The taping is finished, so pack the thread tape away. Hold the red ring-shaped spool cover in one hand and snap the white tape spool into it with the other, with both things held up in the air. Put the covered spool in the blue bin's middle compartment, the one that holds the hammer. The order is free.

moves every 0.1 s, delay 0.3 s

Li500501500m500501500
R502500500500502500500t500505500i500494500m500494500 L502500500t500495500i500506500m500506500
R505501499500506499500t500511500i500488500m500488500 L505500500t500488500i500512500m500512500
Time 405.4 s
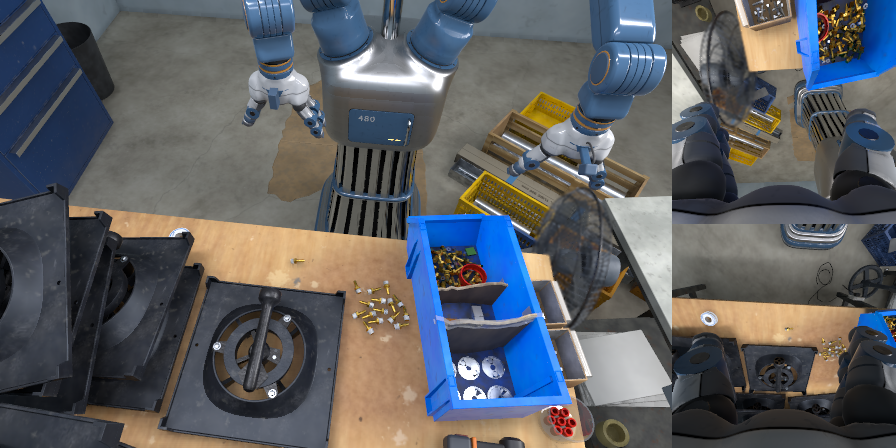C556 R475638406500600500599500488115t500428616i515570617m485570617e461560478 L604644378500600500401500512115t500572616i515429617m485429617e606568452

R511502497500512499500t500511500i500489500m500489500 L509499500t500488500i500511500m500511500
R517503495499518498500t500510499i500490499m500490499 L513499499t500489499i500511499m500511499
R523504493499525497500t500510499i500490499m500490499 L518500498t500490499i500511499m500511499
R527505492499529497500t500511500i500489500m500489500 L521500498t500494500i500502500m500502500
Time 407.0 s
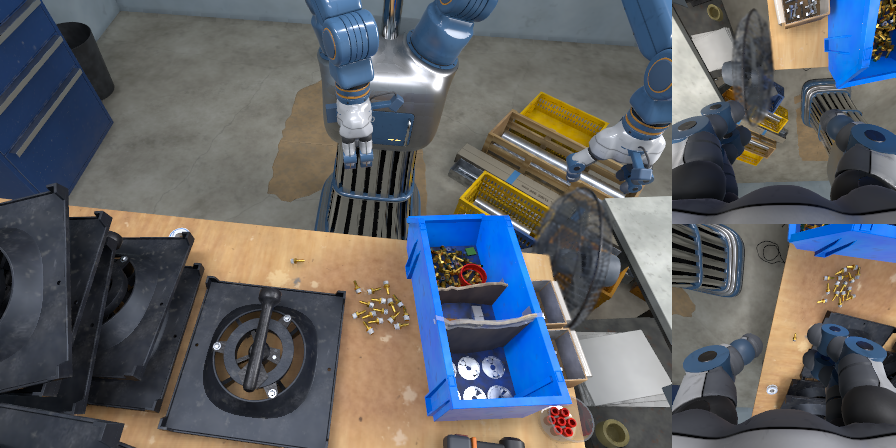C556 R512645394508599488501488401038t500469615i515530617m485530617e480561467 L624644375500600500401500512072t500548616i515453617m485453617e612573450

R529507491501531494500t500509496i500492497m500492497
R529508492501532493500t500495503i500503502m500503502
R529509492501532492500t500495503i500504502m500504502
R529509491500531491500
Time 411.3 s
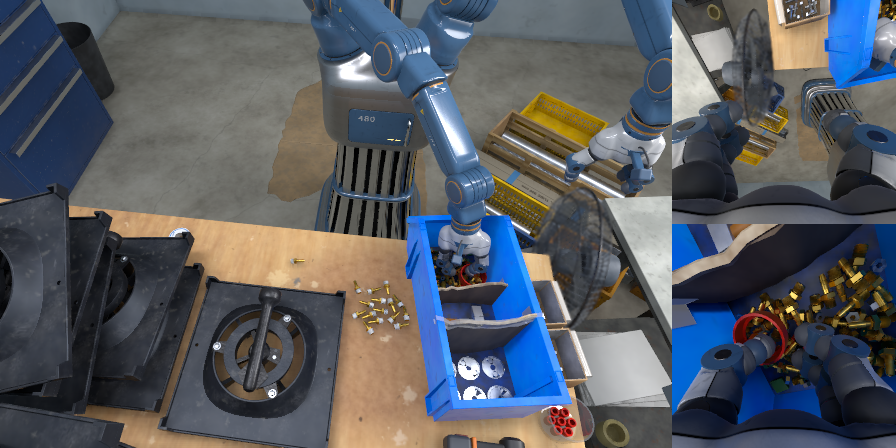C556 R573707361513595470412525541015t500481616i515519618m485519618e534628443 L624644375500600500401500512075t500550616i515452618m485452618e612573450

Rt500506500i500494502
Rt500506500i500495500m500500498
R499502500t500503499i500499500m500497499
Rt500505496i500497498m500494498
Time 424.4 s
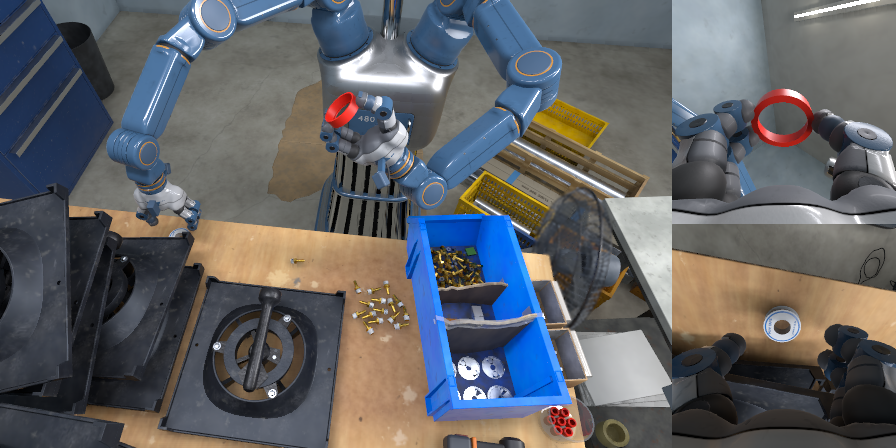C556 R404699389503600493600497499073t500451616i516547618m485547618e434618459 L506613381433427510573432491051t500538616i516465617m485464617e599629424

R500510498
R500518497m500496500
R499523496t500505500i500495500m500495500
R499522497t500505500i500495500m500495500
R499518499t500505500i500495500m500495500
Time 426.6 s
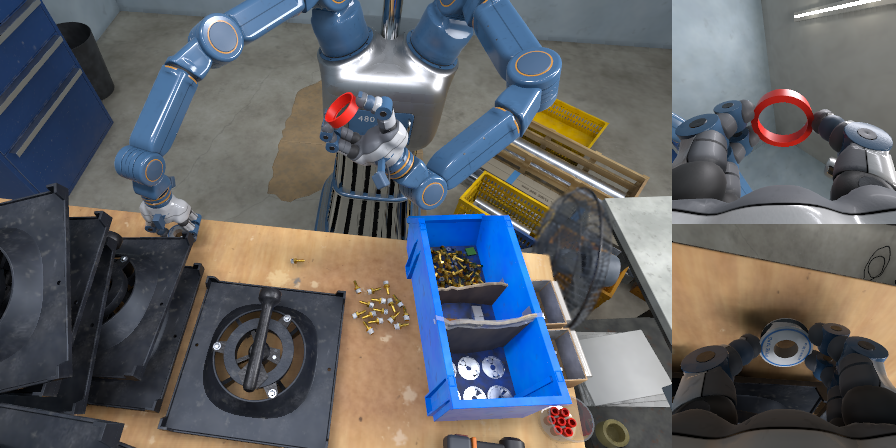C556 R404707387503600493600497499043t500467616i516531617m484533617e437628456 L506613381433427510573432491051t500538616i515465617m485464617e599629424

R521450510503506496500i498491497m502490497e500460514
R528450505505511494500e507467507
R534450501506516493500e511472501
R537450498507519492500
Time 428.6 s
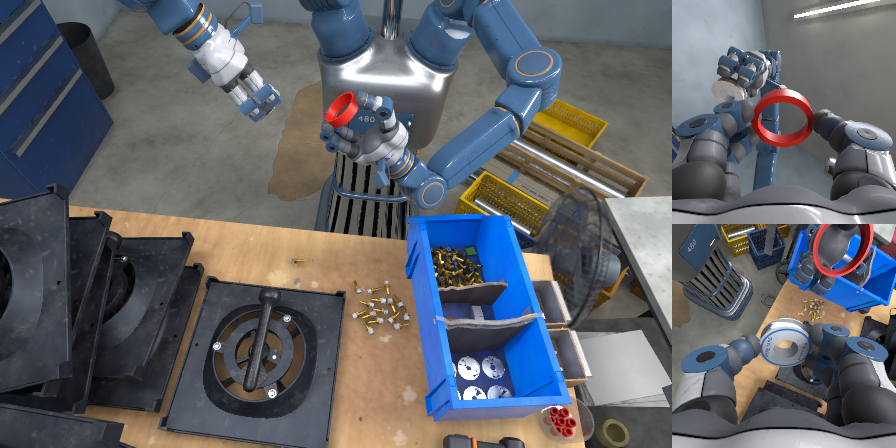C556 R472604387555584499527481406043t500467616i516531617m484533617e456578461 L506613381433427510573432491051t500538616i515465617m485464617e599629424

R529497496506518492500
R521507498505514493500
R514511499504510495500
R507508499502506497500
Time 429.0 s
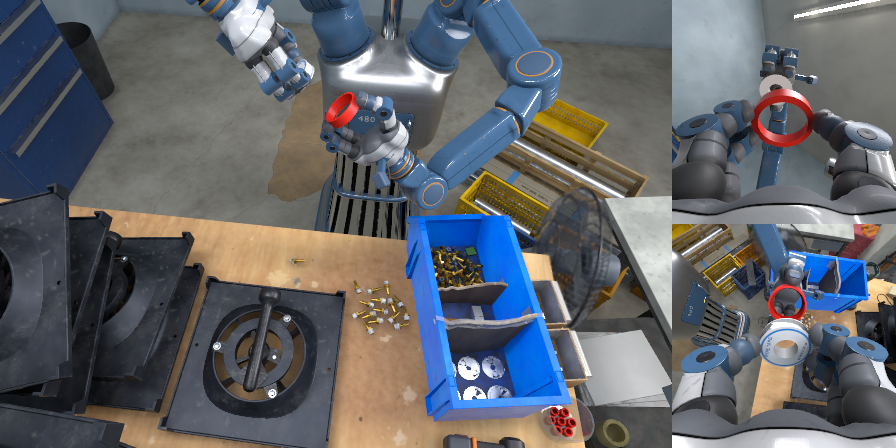C556 R486593384564577491497491400043t500467616i516531617m484533617e460573462 L506613381433427510573432491051t500538616i515465617m485464617e599629424

R502503500
R500500501
hold
Rm504490497
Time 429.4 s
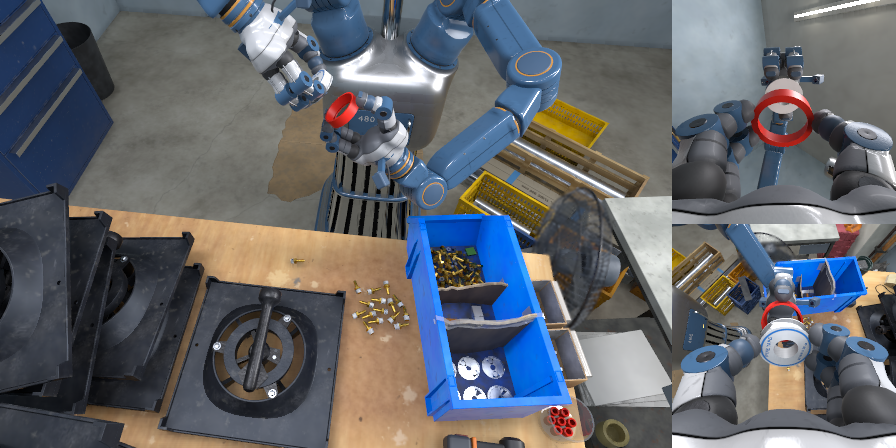C556 R492597383567573486484496401043t500467616i516531617m484533617e459570467 L506613381433427510573432491051t500538616i515465617m485464617e599629424

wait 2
R503503501
R507507501499501500500
R512511500498502501500
R514513500
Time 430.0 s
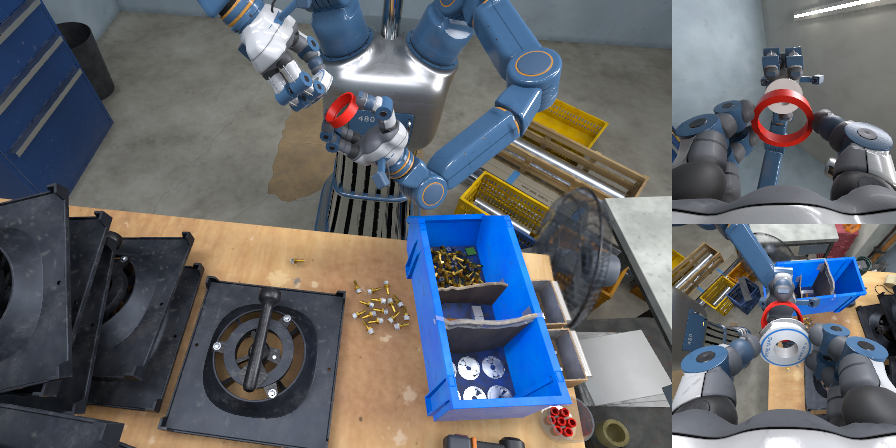C556 R492597383567573486484496401043t500467616i516531617m484533617e459569467 L506613381433427510573432491051t500538616i515465617m485464617e599629424

R512512500499501500500
R509509500499501500500
R505506500
R503504500
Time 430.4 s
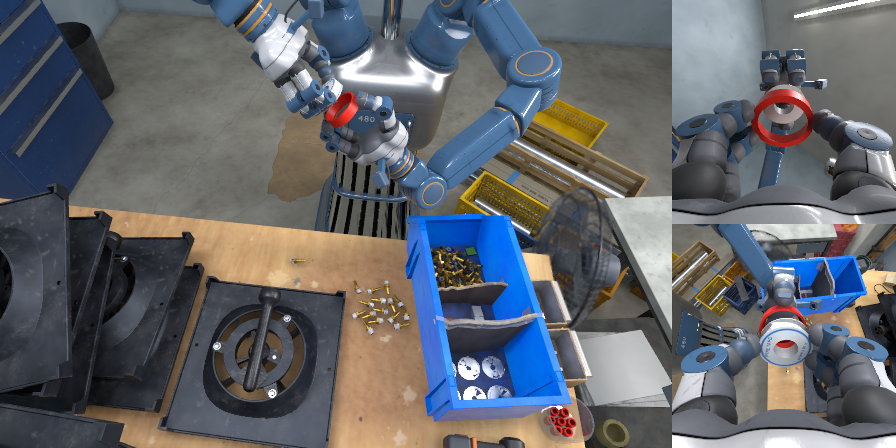C556 R496601383566573484482494402043t500467616i516531617m484533617e459568469 L506613381433427510573432491051t500538616i515465617m485464617e599629424

hold
R500502501500500501500
R501501501501500504500i496491497m504490497
R502500500501500506500
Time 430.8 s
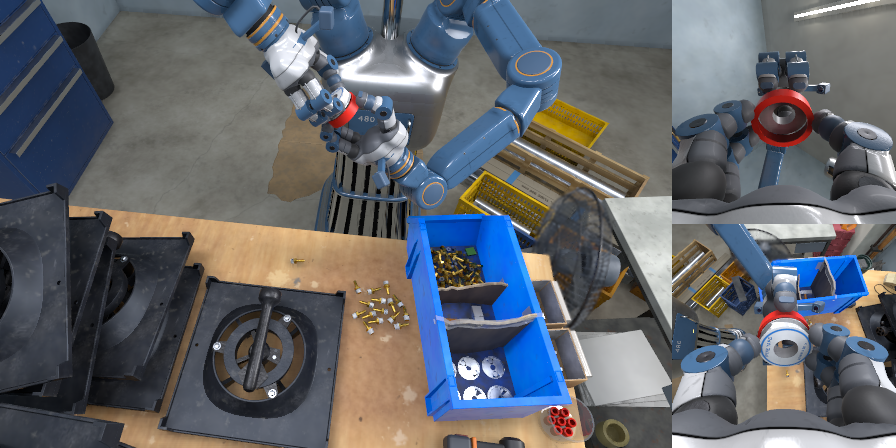C556 R499605383566573483482493402043t500467616i516531617m485533617e459567470 L506613381433427510573432491051t500538616i515465617m485464617e599629424

R503499500501500506500
R502499500501500505500
R501499500500500504500
R500500501500500502500
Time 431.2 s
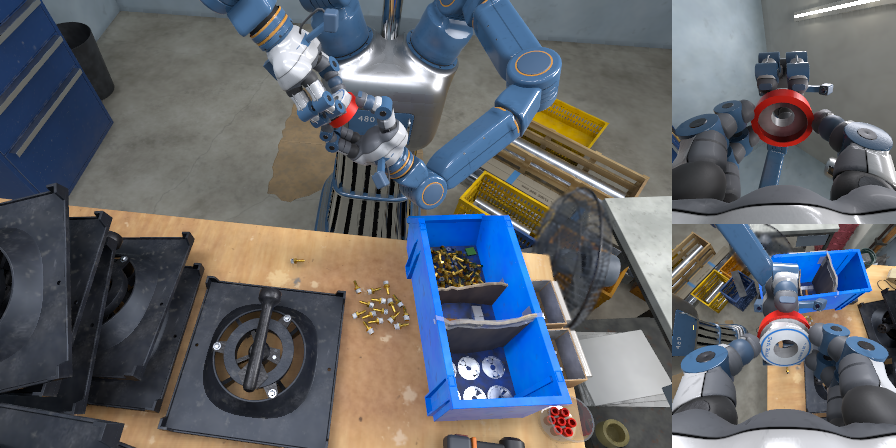C556 R499605383562577483482493402043t500467616i516531617m485533617e461567469 L506613381433427510573432491051t500538616i515465617m485464617e599629424

hold
hold
hold
Rt500506499i498495499m502495499
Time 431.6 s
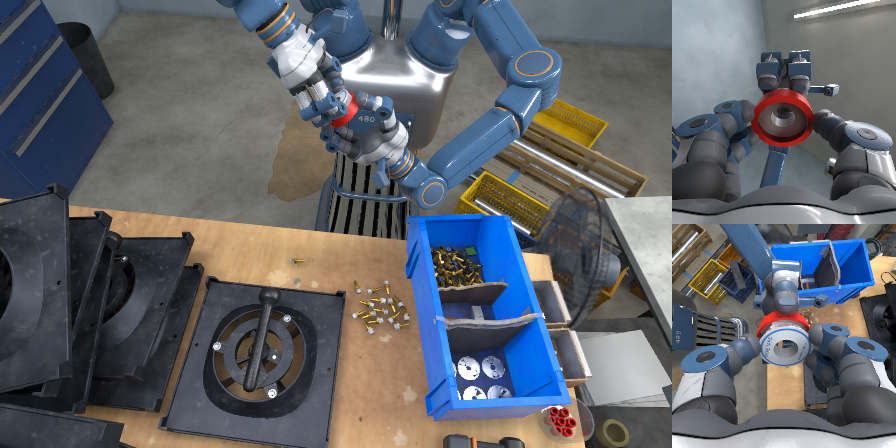C556 R500605383558580484482493402043t500467616i516531617m485533617e463566469 L506613381433427510573432491051t500538616i515465617m485464617e599629424

Rt500501500i500499500m500499500
Rt500499500i500501500m500501500
Rt500498500i500502500m500502500
Rt500498500i500502500m501502500
Rt500497500i499503500m501503500
hold
Ri499503500
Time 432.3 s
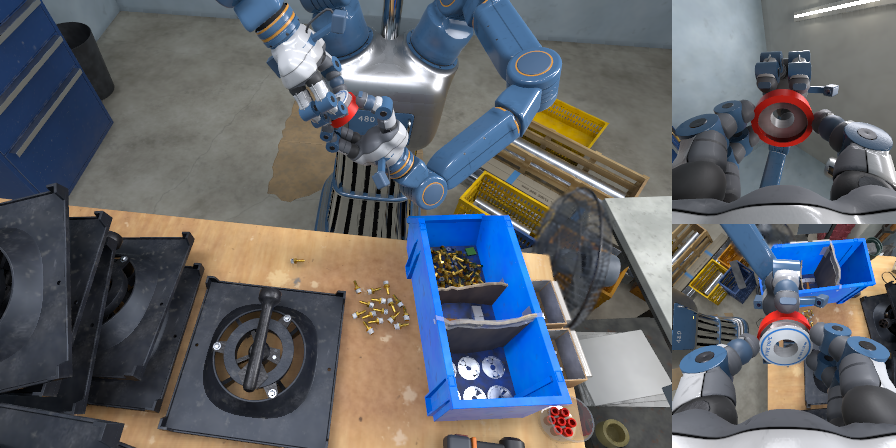C556 R500605383558580484482493402046t500465616i516533618m484535618e462566469 L506613381433427510573432491051t500538616i515465617m485464617e599629424

Rt500498500
hold
R499498500i500501500
R497495501
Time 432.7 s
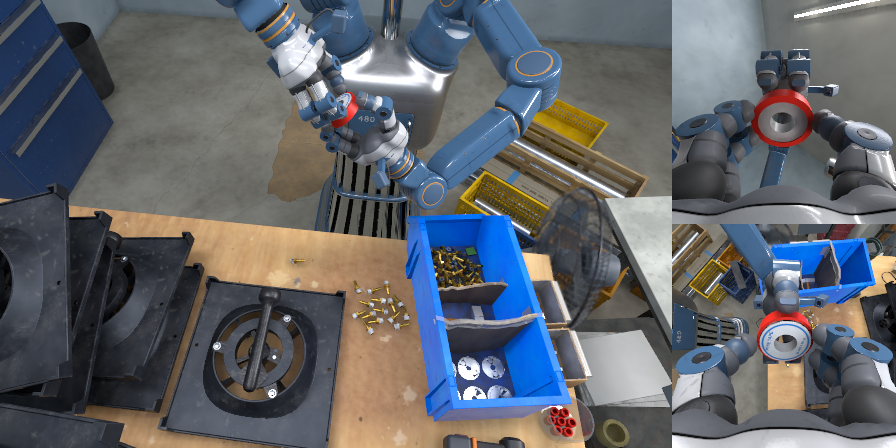C556 R500605383558580484482493402052t500462616i515536618m485537618e462566469 L506613381433427510573432491051t500538616i515465617m485464617e599629424

R494493502
R493492502
R495494501
R498497501
hold
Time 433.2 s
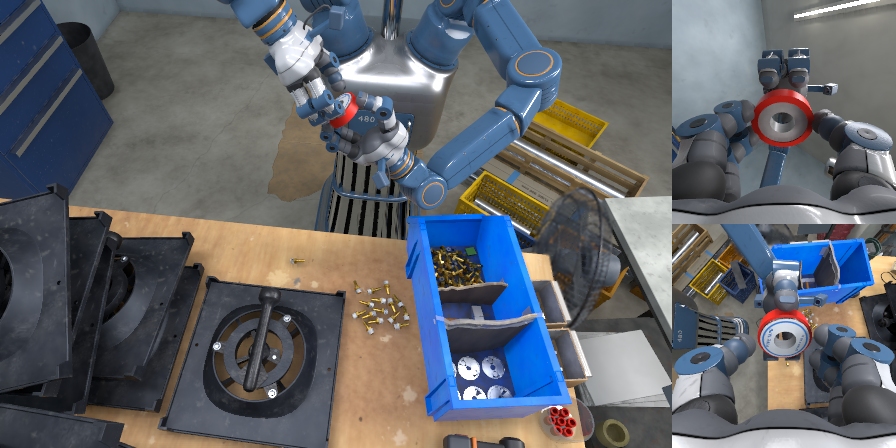C556 R498604383558580484482493402054t500461616i515537618m485537618e462566469 L506613381433427510573432491051t500538616i515465617m485464617e599629424

hold
R500499501496495500500t500506500i500494500m500494500 Lt500484495i498514495m502514496
R500500501491489500500t500511500i500488500m500488500 Lt500475489i498522491m502522492
R500500500486484501500t500512500i500487500m500487500 Lt500472486i498524489m502524490
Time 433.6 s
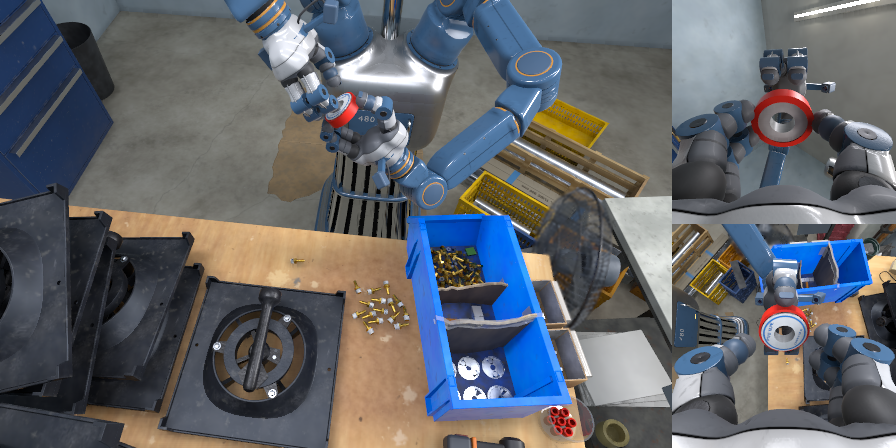C556 R497602383558580484482493402054t500461616i515537618m485537618e462566469 L506613381433427510573432491051t500538616i515465617m485464617e599629424

R499500500483480502500t500513500i500487500m500487500 Lm502524490
R500500500481477502500t500513500i500488500m500487500e489505500 Lt500473487i497524490
R500500500481476502500t500508497i500493497m500493497
R499500500481477501500t500502499i500497499m500497499
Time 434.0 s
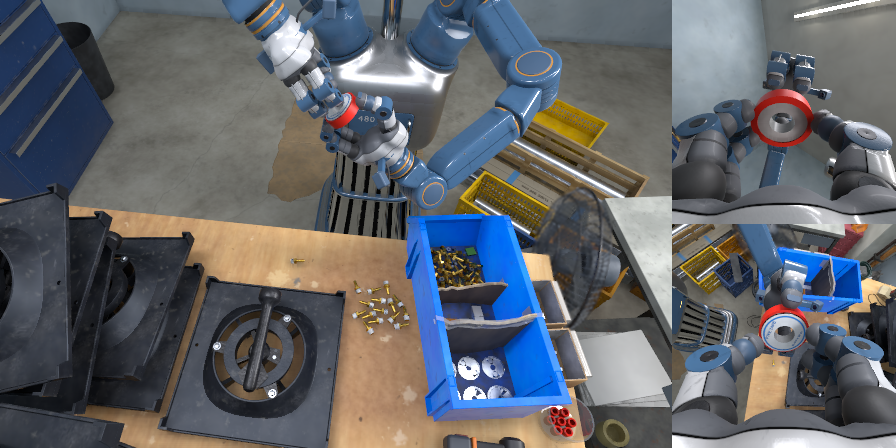C556 R497602383560578483501478402035t500471616i515528618m485528618e461567470 L506613381433427510573432491049t500536615i516465617m485465617e599629424

R500500501481477501500t500502499i500497499m500497499
R500500501481477502500t500511495i500490496m500490496
R500500500480477502500t500500501i500499501m500499501
R500500500480477501500t500502499i500497499m500498499
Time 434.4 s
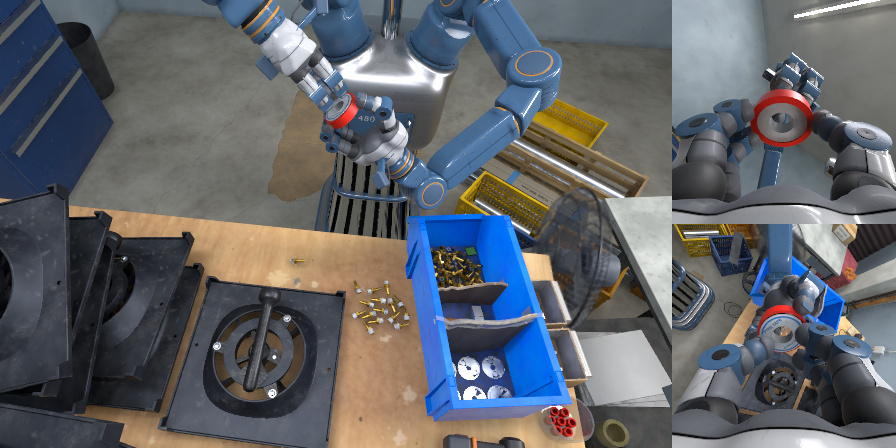C556 R497602383564575483534452419018t500479615i515519617m485520617e457569469 L506613381433427510573432491049t500536615i516465617m485465617e599628424

R499500500481477501500t500509495i500492496m500492496
R500500500481477502500t500500501i500499500m500499500
R500500500482478502500t500506497i500495497m500495497 Li495524490
R502502500486483501500t500494504i500505503m500505503
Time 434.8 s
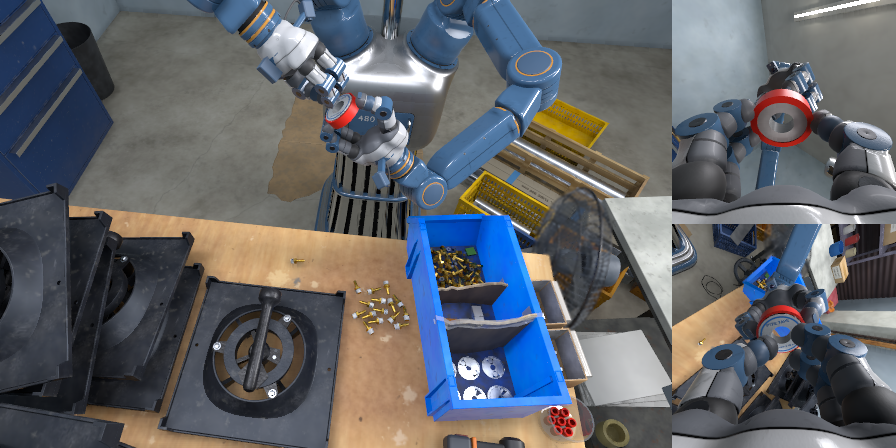C556 R497602383568571484558434452010t500483614i515515616m485516616e454572469 L506613381433427510573432491049t500536615i516465617m485465617e599628424

R504504500491489501500
R506506500495494501500 L500499501
R506506500 L500498501
R505505500 L498497501
